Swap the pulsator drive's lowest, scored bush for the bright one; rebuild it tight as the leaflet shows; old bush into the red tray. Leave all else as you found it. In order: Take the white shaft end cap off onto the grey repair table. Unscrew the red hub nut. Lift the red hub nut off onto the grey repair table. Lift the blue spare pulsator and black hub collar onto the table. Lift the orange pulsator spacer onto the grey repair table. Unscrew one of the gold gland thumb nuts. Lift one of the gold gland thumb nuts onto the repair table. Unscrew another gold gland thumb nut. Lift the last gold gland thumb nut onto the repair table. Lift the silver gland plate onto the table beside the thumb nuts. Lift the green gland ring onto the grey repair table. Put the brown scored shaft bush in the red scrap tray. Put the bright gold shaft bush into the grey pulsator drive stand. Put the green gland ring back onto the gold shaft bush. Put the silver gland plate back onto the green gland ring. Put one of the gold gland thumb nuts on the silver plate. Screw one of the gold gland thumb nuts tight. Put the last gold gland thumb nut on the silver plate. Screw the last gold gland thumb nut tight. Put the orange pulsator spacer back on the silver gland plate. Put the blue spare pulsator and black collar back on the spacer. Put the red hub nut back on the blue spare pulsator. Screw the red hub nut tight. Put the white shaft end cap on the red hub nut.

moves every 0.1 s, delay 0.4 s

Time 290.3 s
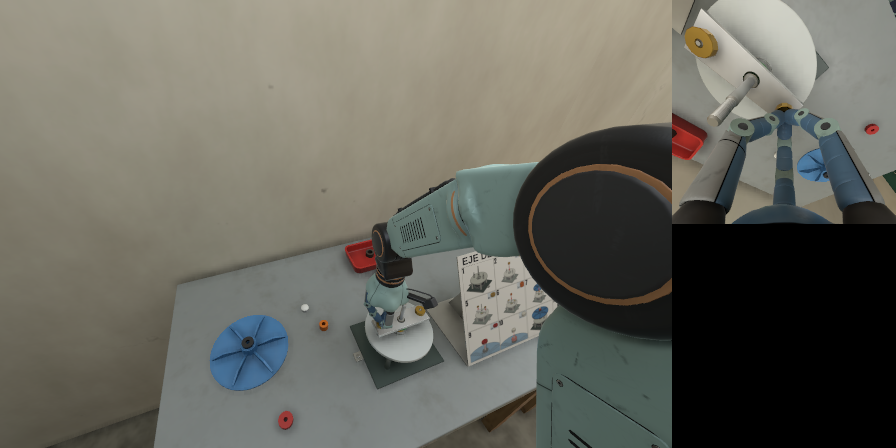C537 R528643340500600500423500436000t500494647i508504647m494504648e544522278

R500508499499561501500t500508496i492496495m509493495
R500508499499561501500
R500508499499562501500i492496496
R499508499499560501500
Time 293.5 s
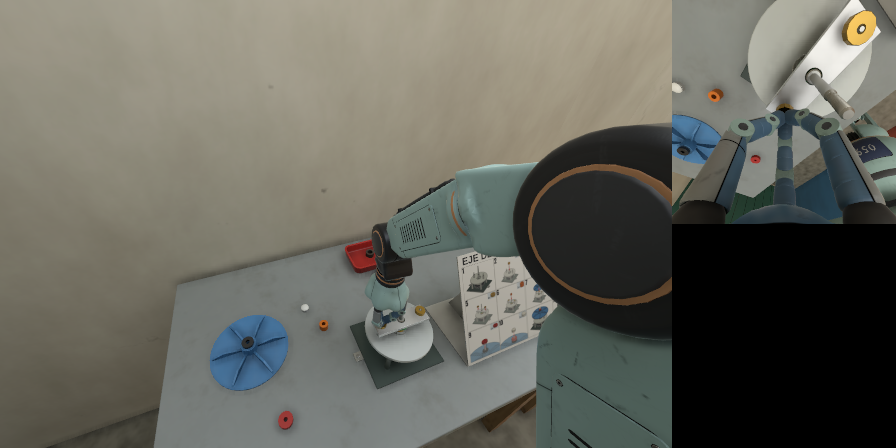C537 R528643340500600500545500411000t500494647i507504647m495505648e544522278

R500500500500439500500t500505497
R500501500499441500500
R500501500499440499500
R500500500500439499500t500504498
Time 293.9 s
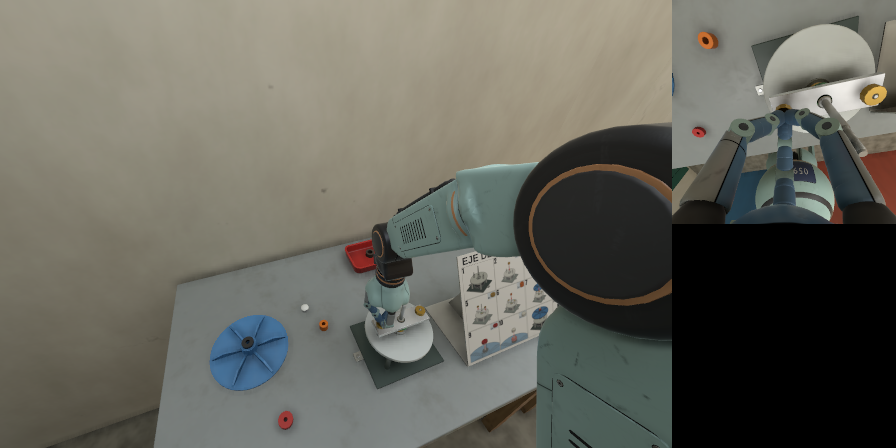C537 R528643340500600500596500471000t500494647i508504647m495505648e544522278

R500500500500440500500
R500500500500440500500
R500500500500441500500m505496497
R500500500500440499500
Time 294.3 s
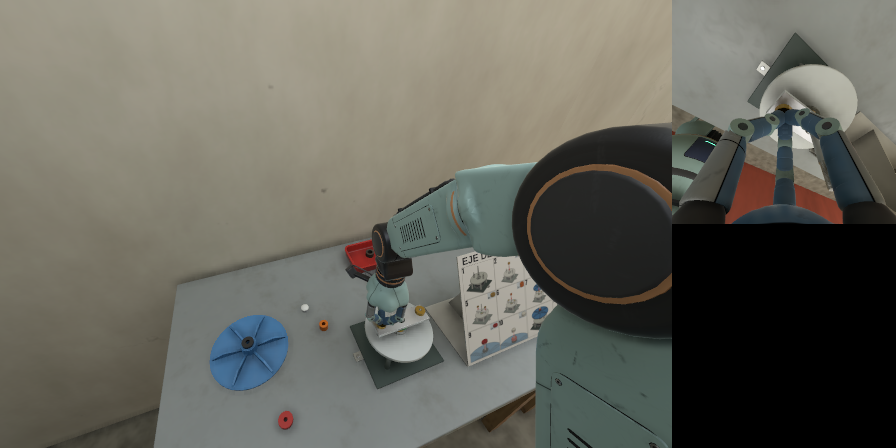C537 R528643340500600500582500557000t500494647i508504647m495505647e544522278

R500500500500440499500m505497497
R500500500499440499500
R500500500499440499500
R500501500500440500500
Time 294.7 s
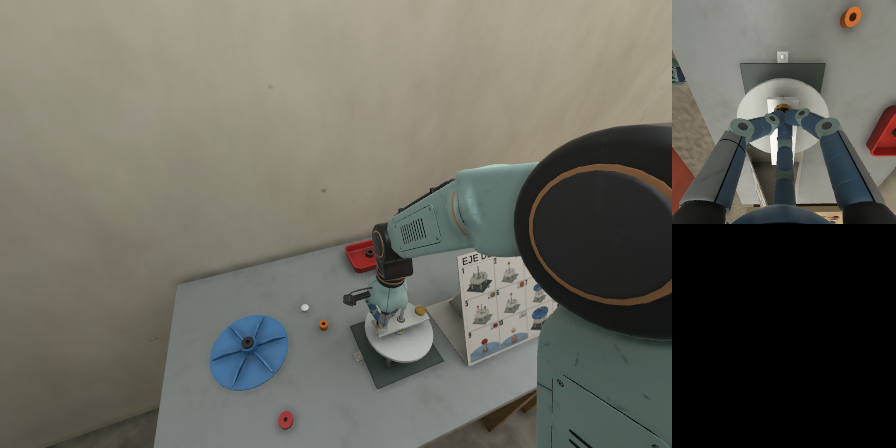C537 R528643340500600500506500600000t500494647i508504647m495505647e544522278

R500500500500440500500
R500500500500440499500t500503498
R500500500500440499500
R500500500500439499500
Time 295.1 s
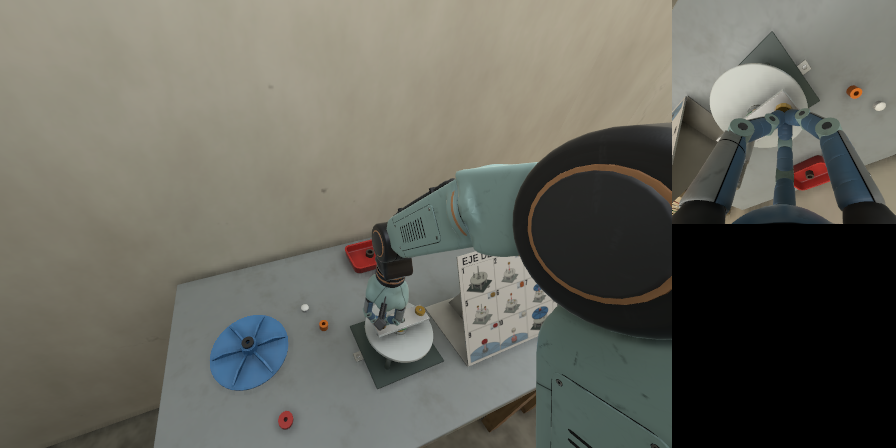C537 R528643340500600500426500567000t500494647i508504647m494505647e544522278

R500500500500440500500
R500500500500440500500t500504498
R500500500500439499500
R500500500500440499500
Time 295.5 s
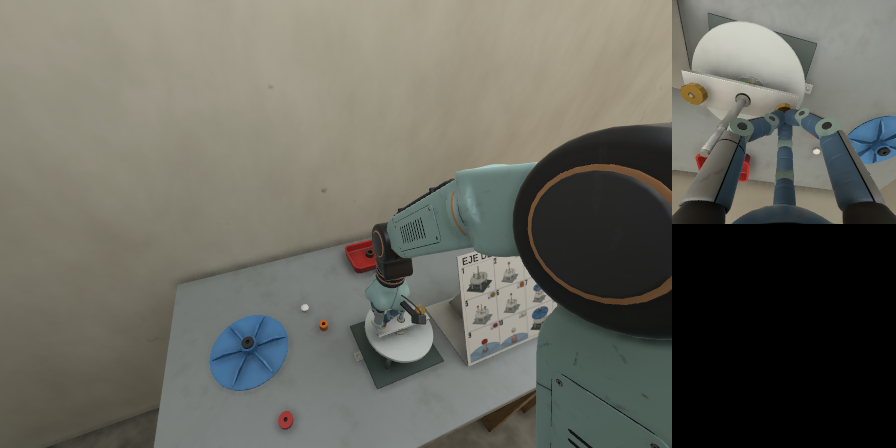C537 R528643340500600500401500484000t500493647i508504647m494505647e544522278

R500501500500448500500
R500505500500489500500
R500508500500534500500
R500508500500556500500
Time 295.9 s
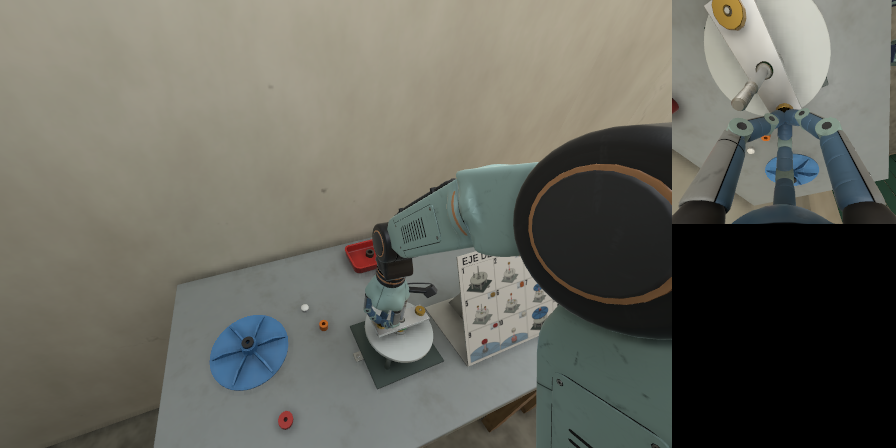C537 R528643340500600500452500413000t500493647i507504647m494505647e544522278

R500508500500561500500t500506497i492496496m507495496
R500508500500561501500t500507497m508495496
R500508500500561501500
R500508499499562501500m508494496
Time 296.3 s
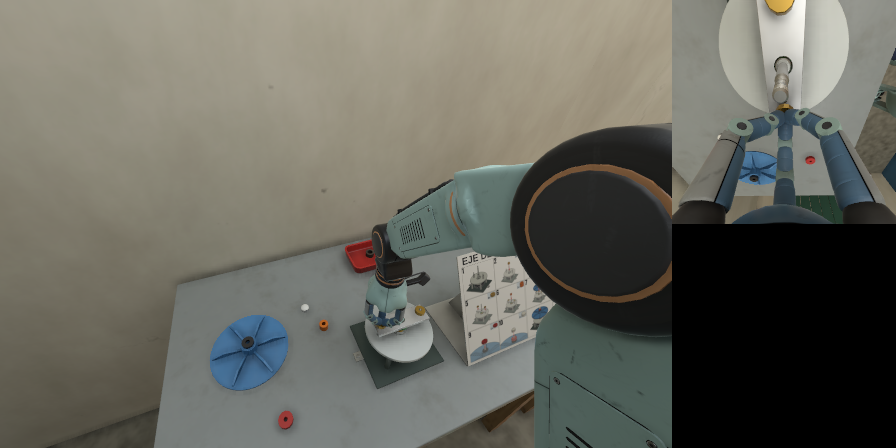C537 R528644341500600500469500405000t500493647i508504647m495505647e543522279

R499508499499561501500t500507497
R499508500499561501500
R499508500499561501500t500508497
R499508500500561501500m508493495
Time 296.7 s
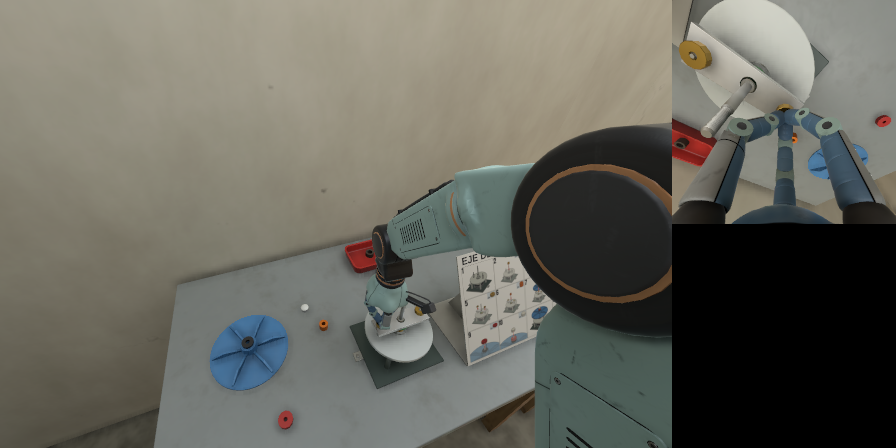C537 R528644341500600501406500465000t500494647i508504646m495505647e543522279

R498508500500562501500
R498508500500561501500
R498508501500562501500
R498508501500561501500
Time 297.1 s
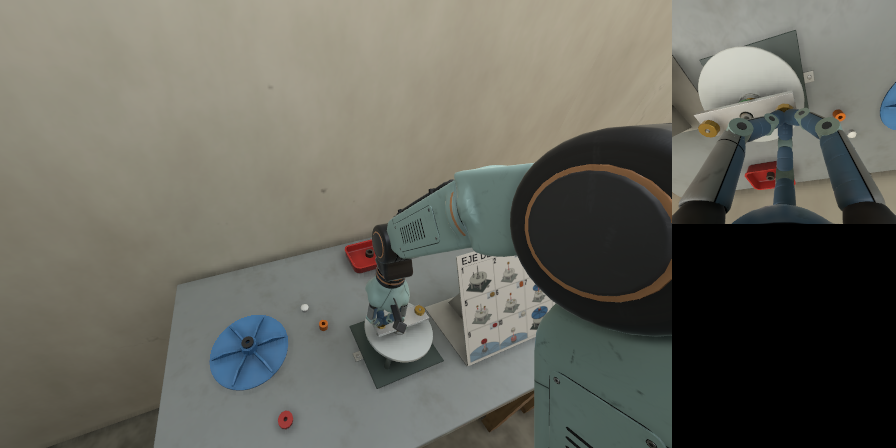C537 R528644341500600500414500551000t500493647i508504647m495505647e543522279

R498508501500561501500
R499508502500560501500
R499508502500562501500
R499508502501561501500
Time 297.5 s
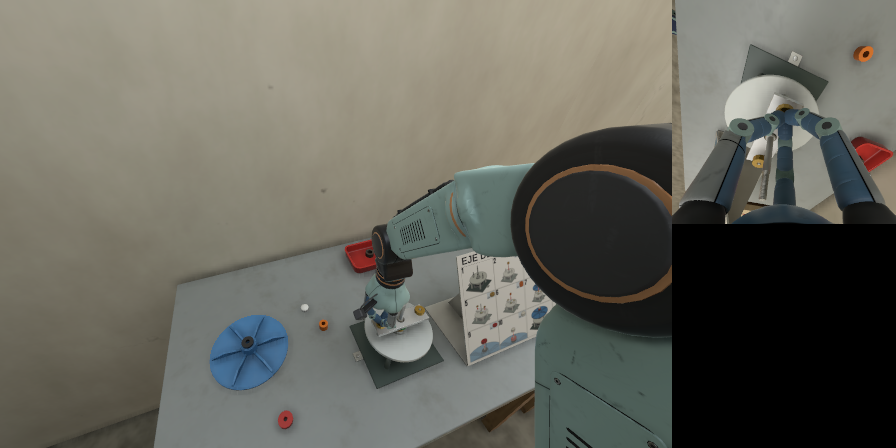C537 R528644341500600500488500599000t500494647i508504647m495505647e543522279

R499508502501562500500
R499508502500561500500
R500508502500561501500
R500508502501561501500
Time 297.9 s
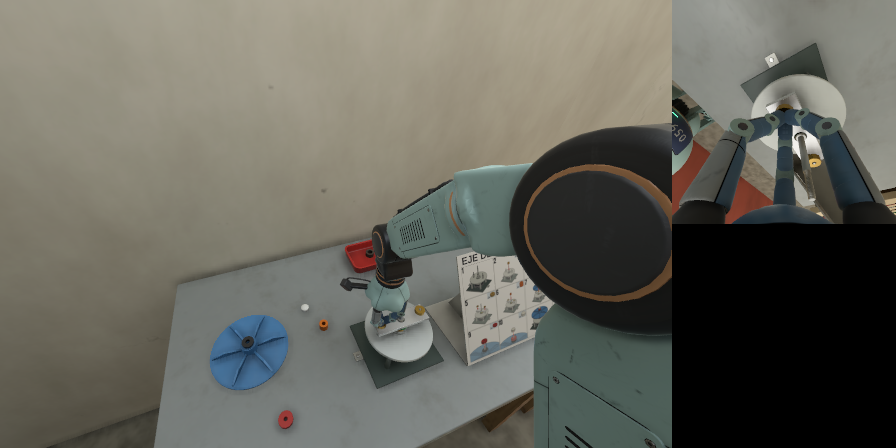C537 R528644341500600499569500572000t500494647i508504647m495505647e543522279

R500508502501561500500
R501508501500562500500
R501507501500557500500
R501503501500537500500
